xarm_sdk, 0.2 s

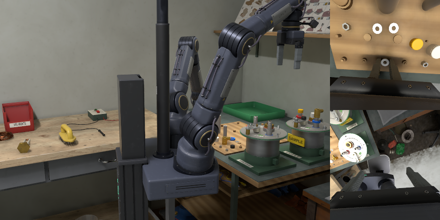R 413 -161 495, 0 0 -100, 0 -100 0, 110. L 273 499 28, 0 0 -100, 24 -97 0, 21. Base. Camera -293 -1360 655, 19 95 -25, 98 -20 -1
right.set_servo_cartesian([412.8, -160.9, 495.4, 179.9, 0.1, 0.0])
right.set_gripper_position(850)
left.set_servo_cartesian([272.9, 499.1, 27.8, 180.0, 0.0, 14.0])
left.set_gripper_position(160)
base.move(0.0, 0.0, 0.0)

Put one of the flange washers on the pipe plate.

right.set_servo_cartesian([412.9, -160.5, 495.4, 180.0, 0.1, 0.0])
left.set_servo_cartesian([275.9, 496.3, 42.3, 179.9, 0.1, 14.3])
left.set_gripper_position(4)
base.move(0.1, 0.0, 0.0)
